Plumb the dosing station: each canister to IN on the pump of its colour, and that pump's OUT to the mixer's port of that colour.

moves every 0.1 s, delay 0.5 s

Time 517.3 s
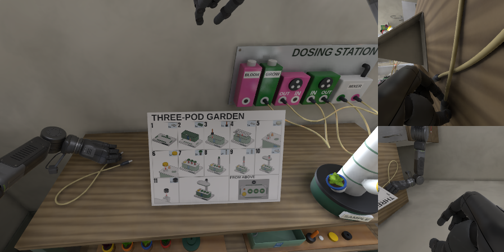C538 R510511351471573562409498460013t515527625i515566625m506544574r490540566l479539560e588528300 L423634369536568564413500550004t515467625i515438626m506457574r490460566l479461559e390581279 E500533

Li505526488m500500497
Lt503473488i505528487m500500497r500500497l501500497
Lm500500497r500500497
Lm500500497l500500498
Lm500500497r500500497l500500498
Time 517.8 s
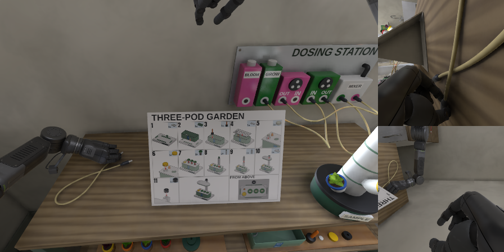C538 R510511351471573562409498460013t515527625i515566625m506544574r490540566l479539560e587528300 L423634369537568564413500550000t515464624i516440626m506456572r490460564l479461558e390581279 E500533

hold
Lm500500497r500499497l500499498
R498503497498503502500 L500495499
R494510495493507505500 L500486499t505474489m500500497l500499498
R491518493489512508500 L501472497500499500500t505477491i504525489r499499499
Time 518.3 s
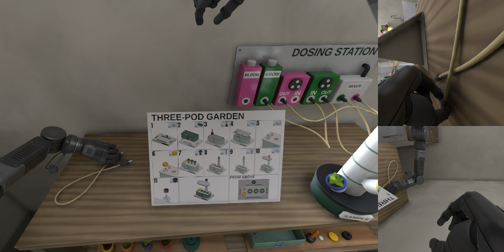C538 R510511351471573562409498460013t515527625i515566625m506544574r490540566l479539560e587528300 L423634369537568564413500550000t514463624i517440626m507456568r490460560l479461554e390581279 E500533

R489522491487515510500 L503458494501497500500t504485495i501517493m500499498r499499499l500499499
R489524490486517511500 L505449490501495500500t504489496i502513495
R487525489485517512500 L507443487501493500500m500499499r500499499l500499499
R487527490484518513500 L508439485500492500500
R486528491484518513500e512512497 L508438484500492499500t502487496r500498499
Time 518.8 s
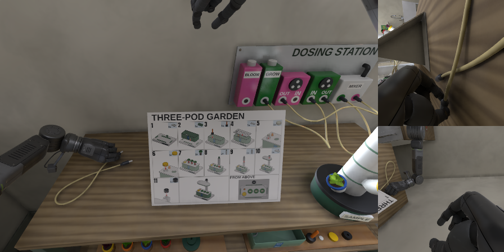C538 R508514350472575559406492465013t515527625i515566625m506544574r490540566l479539560e589529300 L423631369536568564413500550000t514463624i517441626m507456564r490459557l479460552e389581278 E500533

R487527490484518513500e511508496 L508438485501492499500
R487527490484518513500 L508439485501492500500
R487527490484518513500 L508439484501492500500
R487527491484518512500 L508439485501492499500
R487527490483518512500 L507438485500491499500e495478493
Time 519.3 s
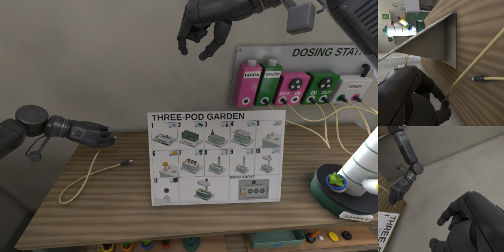C538 R502527345472584547405469499013t515527625i515566625m506544574r490540566l479539560e595537299 L426605364529568568408499540002t516465624i516441625m507455563r490458556l478458551e379572269 E500533

R487527490483518513500 L508439485500492500500e497477495
R487528490484518513500 L508438485501492500500e499478498
R487527490484518513500 L508439485501492500500e501481501
R487527490484518512500 L507439486500492499500e503480504
R487527490484518512500 L507438487500492499500e506477507
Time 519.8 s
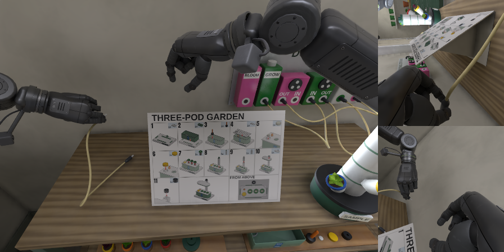C538 R494541340467589532418456537013t515527625i515566625m506544574r490540566l479539560e599542298 L429576357520566572404500527002t516465624i516441625m507455563r490457556l478458550e373562262 E500533

R487528490484518512500 L507438489501493500500e508476509
R487528489483518513500 L507437489501493500500e511471511
R488529489483518513500 L506438490501493500500
R488528490484518513500 L505438491501493500500
R488527490485518512500 L505438492500494500500
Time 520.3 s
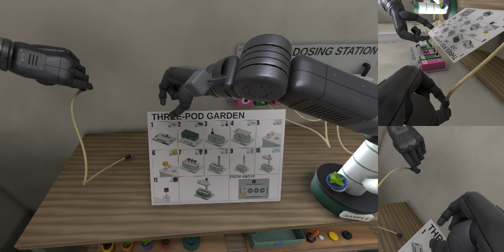C538 R487555335456588519444457571013t515527625i515566625m506544574r490540566l479539560e598547300 L432545350510566575401500513002t516465624i516441625m507455563r490457556l478458550e373550260 E500533

R488525490486516511500 L504437494500494500500t502485495i502513495
R490522491487515510500 L504442495501495500500t502482494i502516494e523463509
R491521491488514509500 L503452495501496500500t503479492i503519492e520467504
R491520491488513508500 L503462496501496500500t503477491i504522491
R490520492488513508500e483518503 L502469497t503475489i504524489
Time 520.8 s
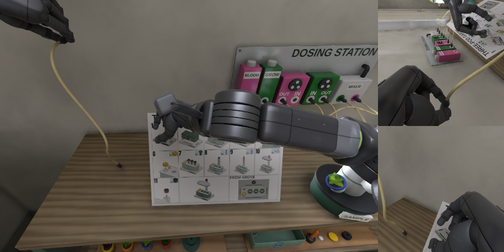C538 R479571329441580510481475595013t515527625i515566625m506544574r490540566l479539560e589561305 L434513346500565576400500500002t516465624i516441625m507455563r490457556l478458550e381534268 E500533

R492516494491510507500e487514501 L502473497501497501500t504472488i505526488
R497508496495506504500 L502474497t503476490i504524490
L503479497500498500500t503485495i501516494
R502499499500500500500 L503488498500499500500t503488496i501513495
Li500513495
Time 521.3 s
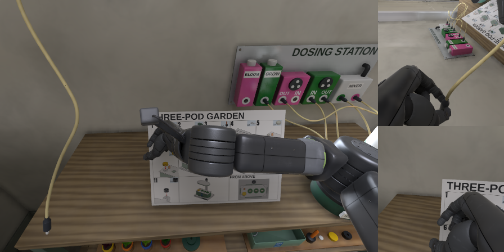C538 R474580325433573508504493600013t515527625i515566625m506544574r490540566l479539560e582569307 L435491344495564576400501493001t515464624i516441625m507455563r490457556l478458550e389521271 E500533

hold
hold
hold
hold
hold
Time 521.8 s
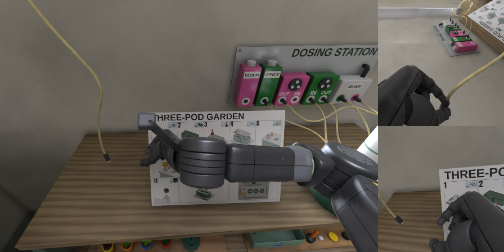C538 R472584325430571508512500599013t515527625i515566625m506544574r490540566l479539560e578573307 L435482344493564576400500491002t515464624i516440625m507455563r490457556l478458550e395513272 E500533

hold
hold
hold
hold
hold
